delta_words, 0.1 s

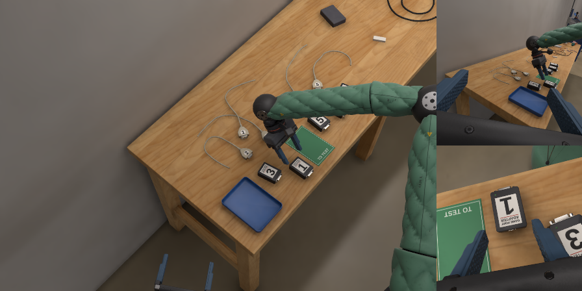R 159 1426 825, 42 83 -37, -67 1 -74, 62. L -160 1211 381, 16 7 98, 98 11 -17, 110. Camera 1483, -6 85 52, 100 7 0

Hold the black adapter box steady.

R right 2 down 7 near 2 tipnear 1 L right 0 tipaway 0
